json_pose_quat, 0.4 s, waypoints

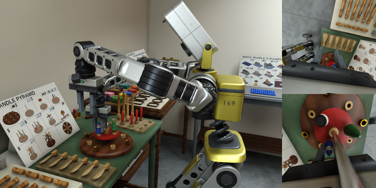R 512 59 100, 0 -1 -100, -100 8 0, 25. L 445 341 309, 0 0 -100, 98 -18 0, 36. Base. Camera 78 1178 642, 19 -94 -29, -98 -21 2
{"right": {"position": [0.512, 0.059, 0.100], "rotation": [0.003, 0.678, -0.736, 0.002], "gripper": 0.025}, "left": {"position": [0.445, 0.341, 0.309], "rotation": [0.001, 0.770, 0.638, 0.001], "gripper": 0.036}, "base": [0.000, 0.000, 0.000]}

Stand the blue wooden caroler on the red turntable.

{"right": {"gripper": 0.039}, "left": {"position": [0.445, 0.340, 0.309]}}
